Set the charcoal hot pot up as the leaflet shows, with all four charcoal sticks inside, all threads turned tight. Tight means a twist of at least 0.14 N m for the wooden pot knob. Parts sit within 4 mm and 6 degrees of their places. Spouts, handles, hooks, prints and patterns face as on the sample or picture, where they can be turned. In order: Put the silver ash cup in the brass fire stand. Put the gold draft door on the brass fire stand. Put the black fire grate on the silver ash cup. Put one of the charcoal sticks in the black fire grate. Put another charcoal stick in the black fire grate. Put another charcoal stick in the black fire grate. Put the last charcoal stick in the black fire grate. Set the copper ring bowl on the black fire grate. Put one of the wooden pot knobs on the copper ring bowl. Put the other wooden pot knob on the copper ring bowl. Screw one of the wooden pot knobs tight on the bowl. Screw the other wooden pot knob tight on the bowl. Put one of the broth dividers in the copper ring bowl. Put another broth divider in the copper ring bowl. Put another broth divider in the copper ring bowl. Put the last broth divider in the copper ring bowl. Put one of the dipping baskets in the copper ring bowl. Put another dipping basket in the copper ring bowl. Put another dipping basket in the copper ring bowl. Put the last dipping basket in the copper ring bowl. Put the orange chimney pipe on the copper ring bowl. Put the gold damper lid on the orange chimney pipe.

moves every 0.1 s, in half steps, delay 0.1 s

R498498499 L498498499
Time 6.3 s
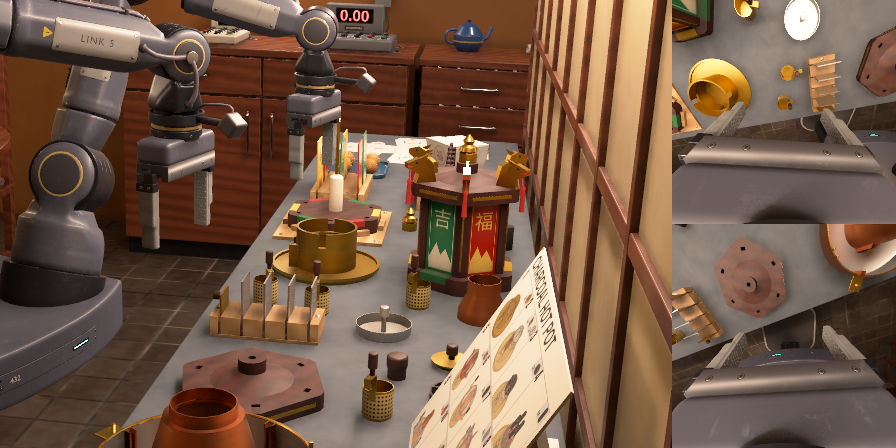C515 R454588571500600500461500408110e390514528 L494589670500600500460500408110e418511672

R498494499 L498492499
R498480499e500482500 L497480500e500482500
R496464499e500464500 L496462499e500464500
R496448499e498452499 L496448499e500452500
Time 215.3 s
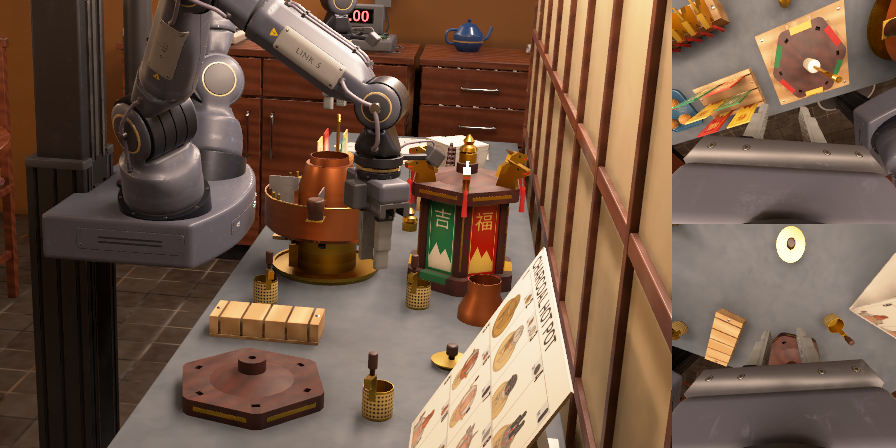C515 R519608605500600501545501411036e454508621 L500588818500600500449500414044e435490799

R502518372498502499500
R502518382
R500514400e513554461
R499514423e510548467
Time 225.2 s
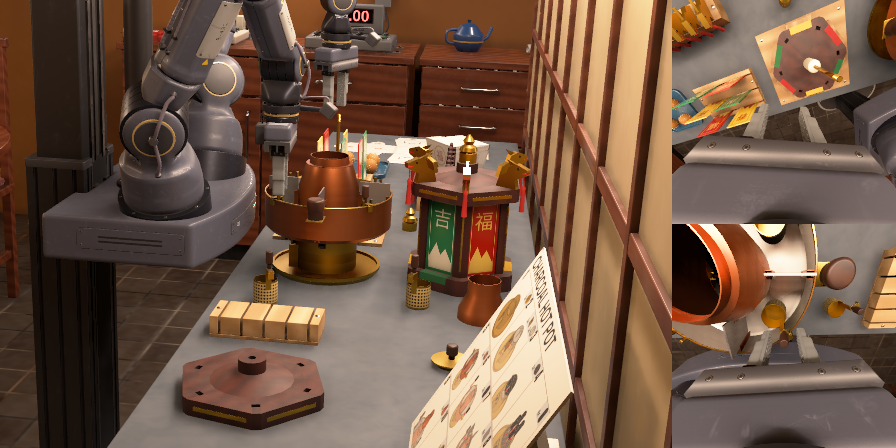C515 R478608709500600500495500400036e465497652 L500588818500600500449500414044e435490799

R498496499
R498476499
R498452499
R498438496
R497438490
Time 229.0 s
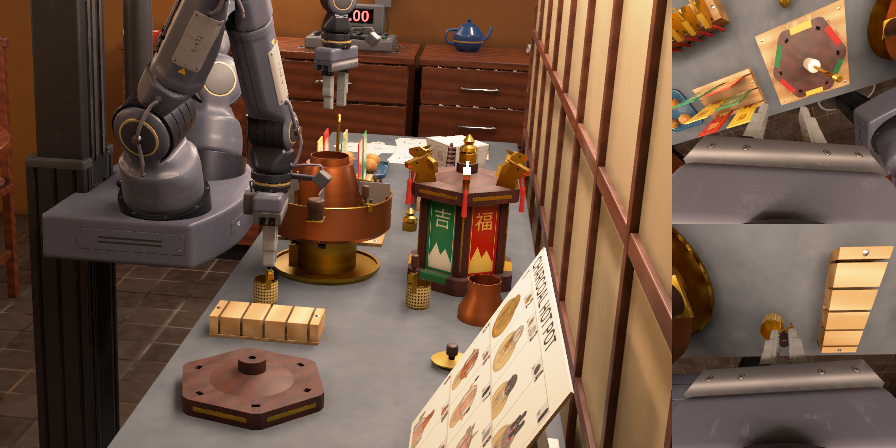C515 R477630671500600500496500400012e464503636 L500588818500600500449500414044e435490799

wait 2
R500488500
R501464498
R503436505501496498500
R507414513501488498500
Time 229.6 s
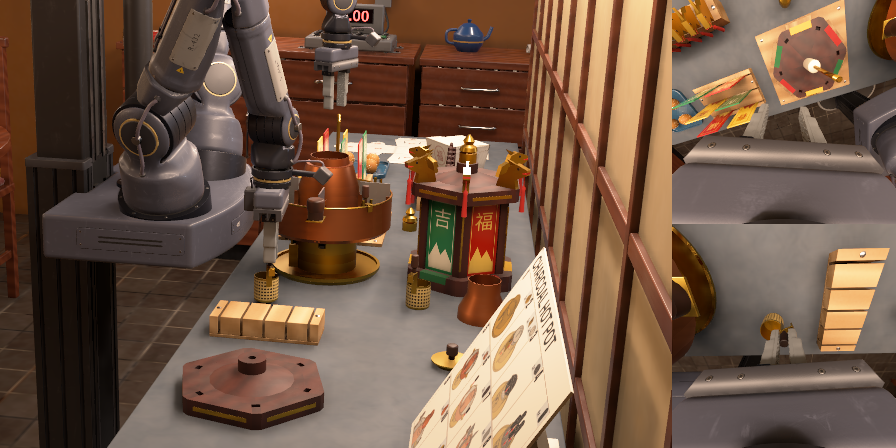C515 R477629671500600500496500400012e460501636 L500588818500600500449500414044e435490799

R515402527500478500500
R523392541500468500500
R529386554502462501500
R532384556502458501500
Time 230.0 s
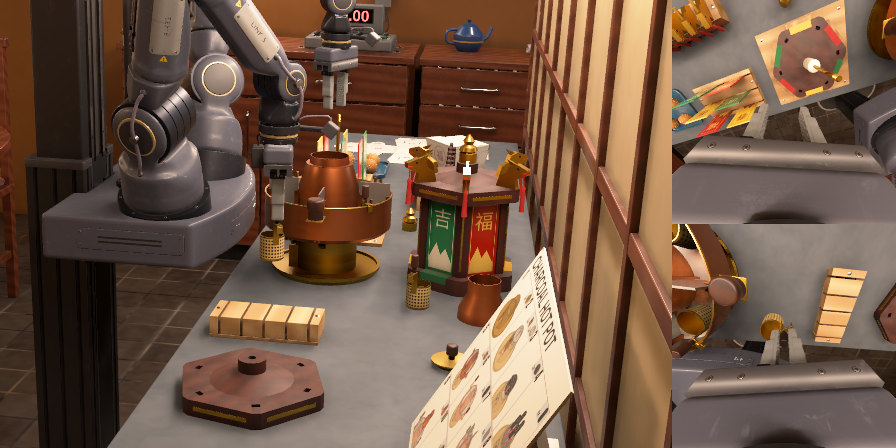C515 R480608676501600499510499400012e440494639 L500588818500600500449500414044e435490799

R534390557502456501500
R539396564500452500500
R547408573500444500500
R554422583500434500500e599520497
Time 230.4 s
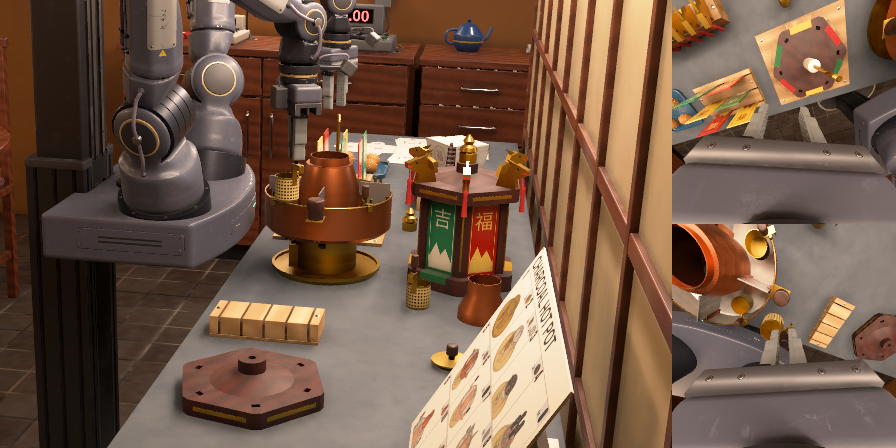C515 R487585688500600500541500409012e436492641 L500588818500600500449500414044e435490799

R563436595500426500500
R566452600500424500500
R566468603500422500500
R564484606500418500500
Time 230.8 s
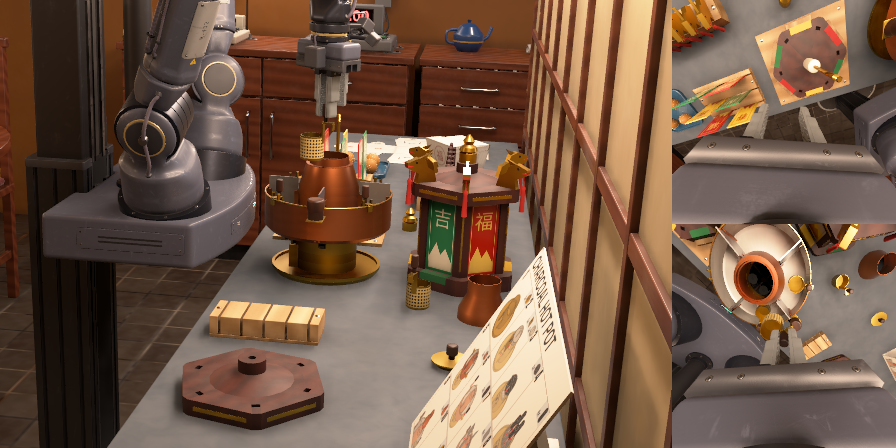C515 R500571707500600500580500440012e459497643 L500588818500600500449500414044e435490799

R564494606503418500500
R563500601503422500500
R556500590501430498500
R542502569501446498500
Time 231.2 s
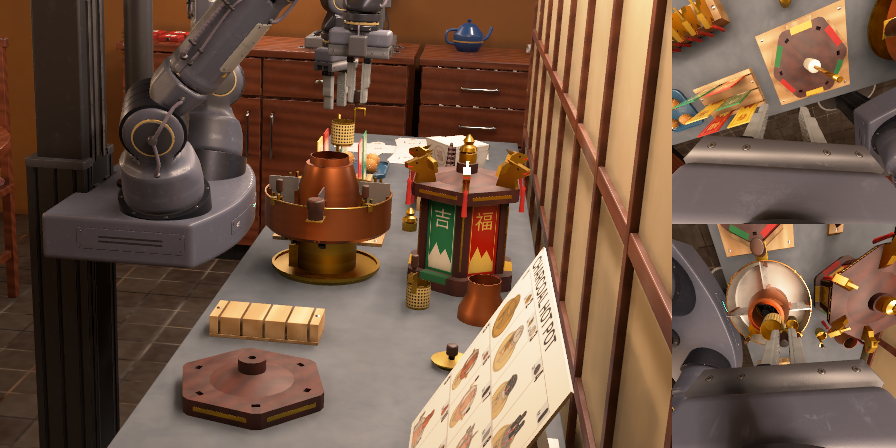C515 R513569729499600500600501493012e483507657 L500588818500600500449500414044e435490799

R528510545501464498500
R517524526501478498500
R512546514501486498500e526528513
R507570511500488500500e528534507
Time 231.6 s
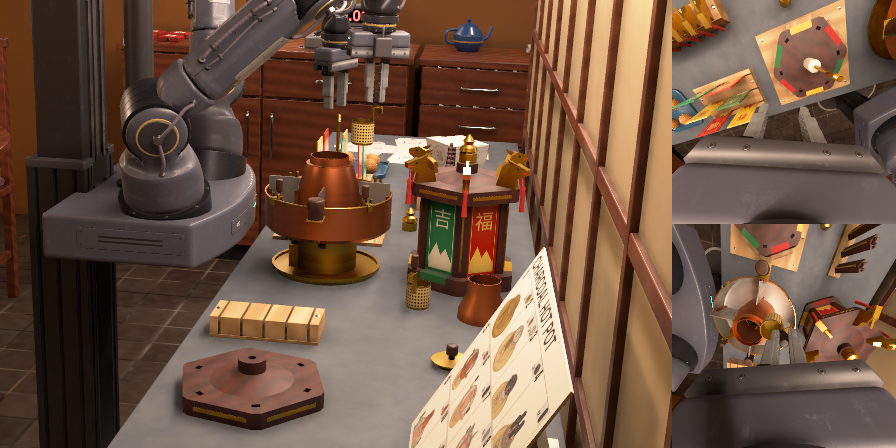C515 R521572740499600500597501523012e491514668 L500588818500600500449500414044e435490799

R504578508500490500500e528534507
R502564504
R500540500
R498518499
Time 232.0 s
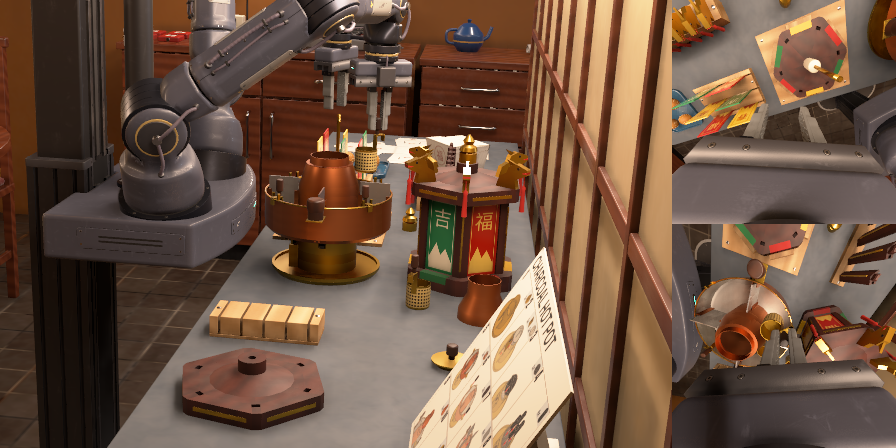C515 R522586743499600500596501529012e496520669 L500588818500600500449500414044e435490799

hold
hold
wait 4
R497506498500498500500
R497516498
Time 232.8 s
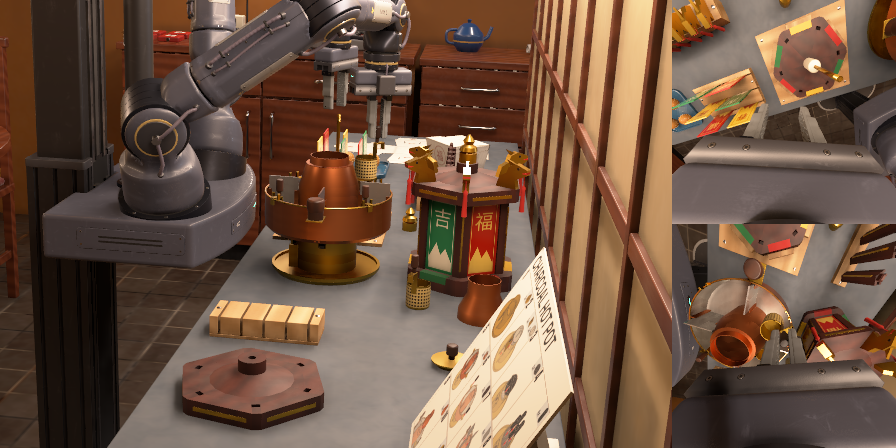C515 R522588743499600500596501529012e496521669 L500588818500600500449500414044e435490799

R498526499
R498532499
R497542498
R497550498500500497500
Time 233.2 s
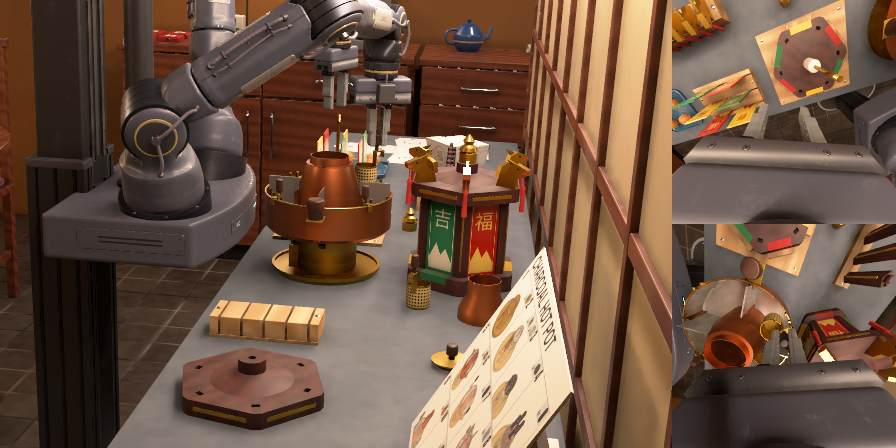C515 R522592743499600500596501530012e498522670 L500588818500600500449500414044e435490799

R498554499
R497552498500500500500
R500540497
R497528498e511518499
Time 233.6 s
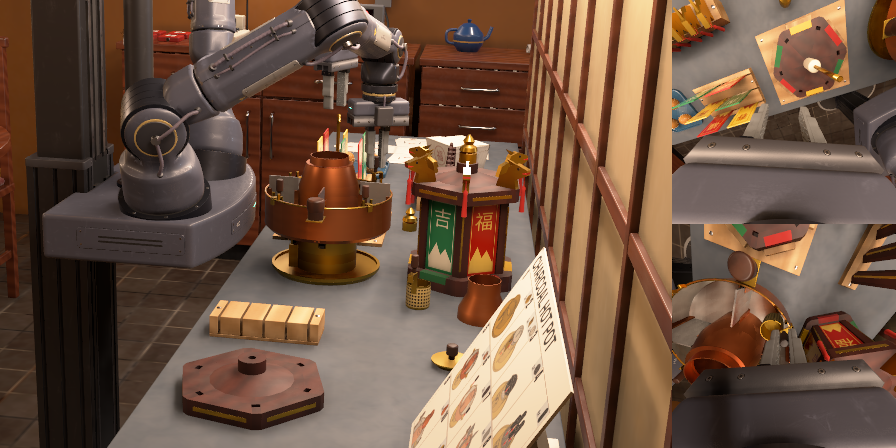C515 R522604743500600499596500530012e500526670 L500588818500600500449500414044e435490799

hold
R498502499
R498500499
hold
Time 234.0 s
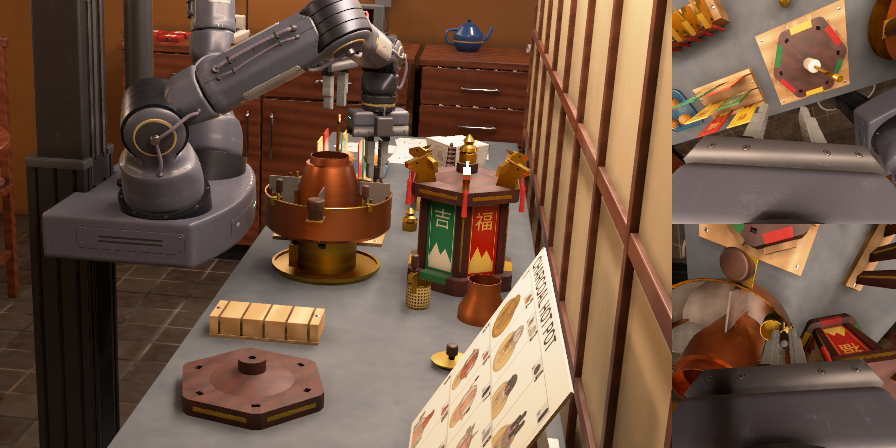C515 R522608743500600500595500530012e501528670 L500588818500600500449500414044e435490799

hold
R498500499501500498524
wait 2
R498500499500500500500
hold
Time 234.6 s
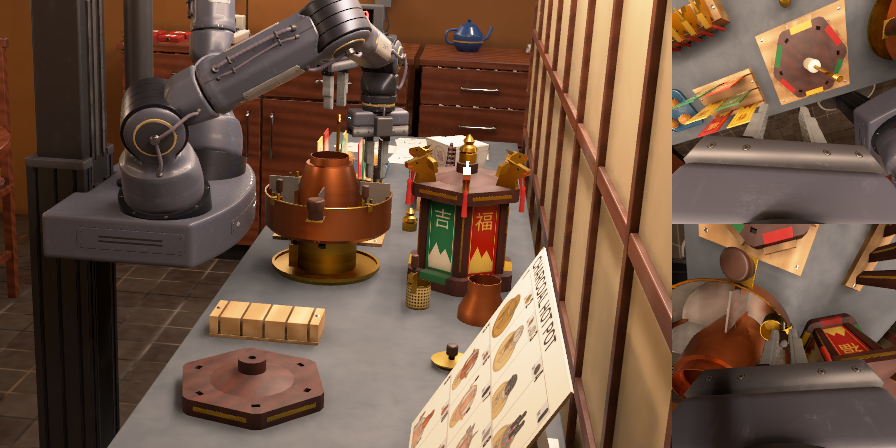C515 R522608743500600500595500530020e501528670 L500588818500600500449500414044e435490799

hold
R498486499
R498462499
R499438494
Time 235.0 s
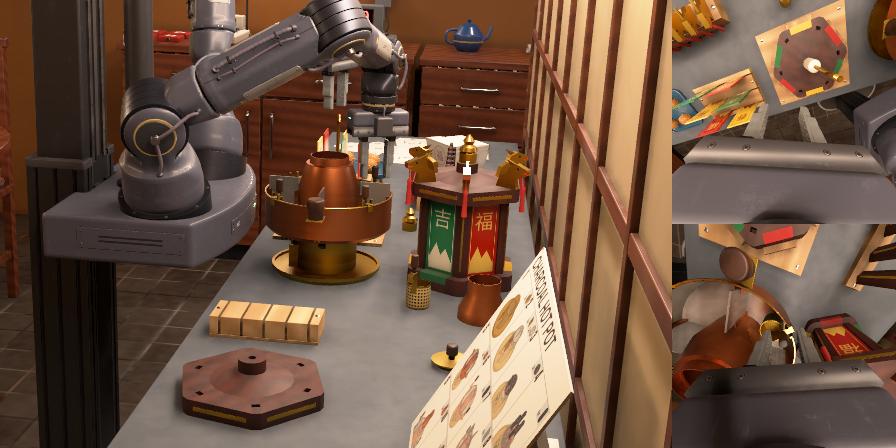C515 R522608743500600499595500530036e501528670 L500588818500600500449500414044e435490799

R500422487
R504426470
R511442445500502500500
R517458417e478484431
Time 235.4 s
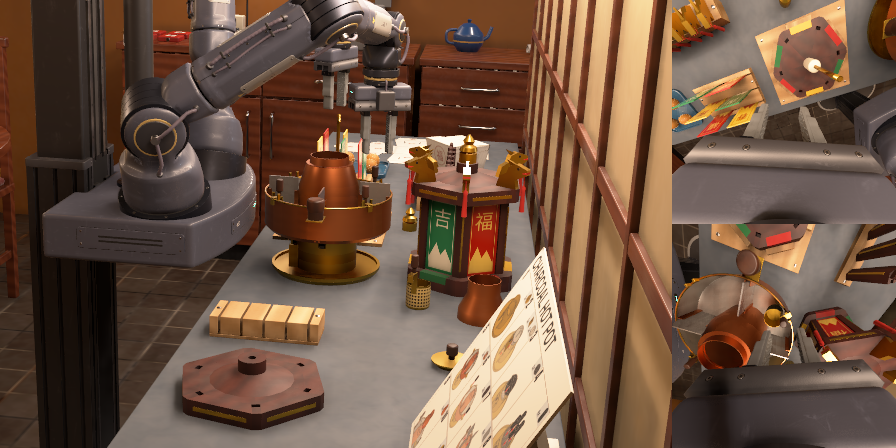C515 R523594740500600500595500530036e497521667 L500588818500600500449500414044e435490799

R523466393500502500500e472486417
R526472383e466486414
R527476376500502500500e460486415
R523488391500502500500e464494429
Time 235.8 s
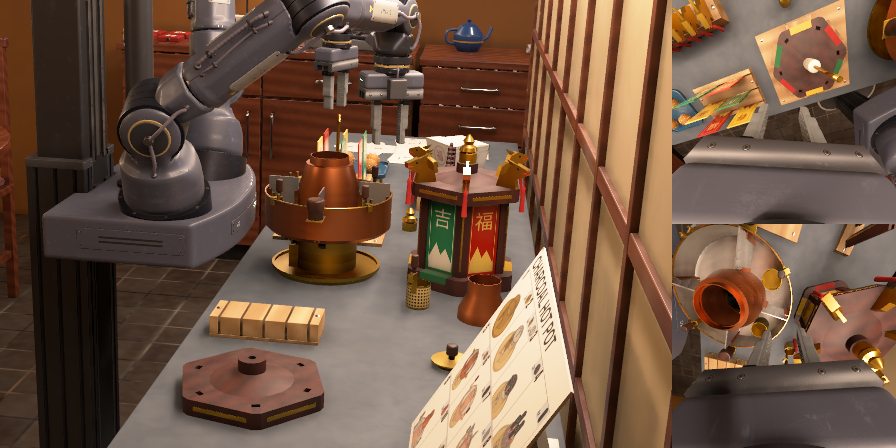C515 R528586720500600500596500528036e491518651 L500588818500600500449500414044e435490799

R520504406
R518528420500502500500
R517552424
R518574420
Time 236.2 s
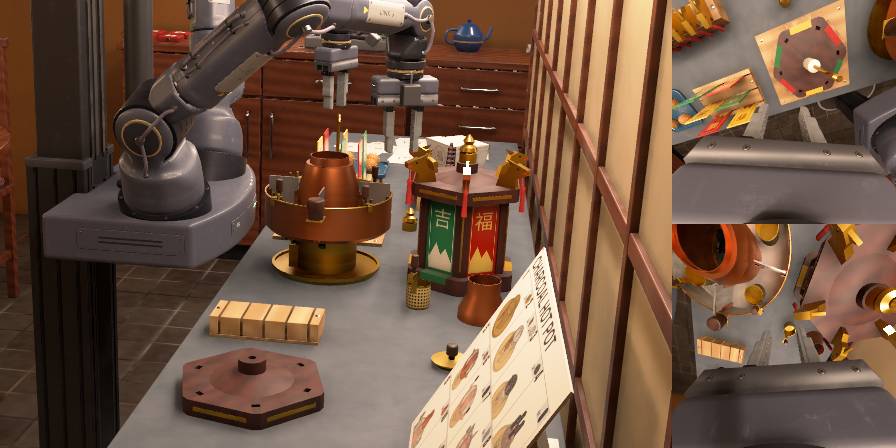C515 R532587700500600500596500527036e485517639 L500588818500600500449500414044e435490799

R520586414500502500500
R519586411e500538452
R519578418e499540456
R514568434e502536468
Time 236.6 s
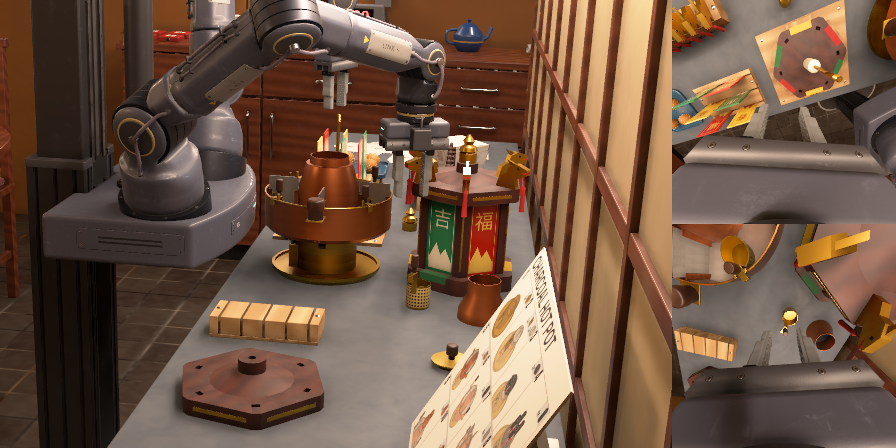C515 R537604683500600500597500526036e484523629 L500588818500600500449500414044e435490799

R508556461e505528481
R502536481e507518491
R499518494
hold
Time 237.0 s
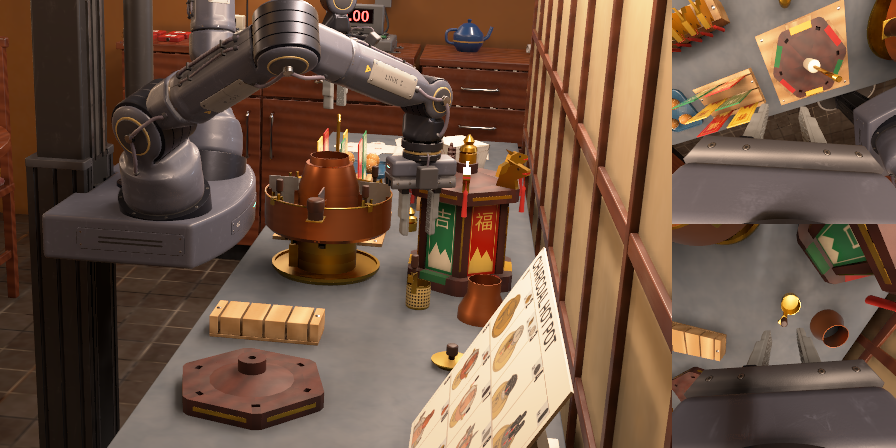C515 R539616673500600501597500526036e484529624 L500588818500600500449500414044e435490799

hold
hold
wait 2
R499518502498502499500
R498538503
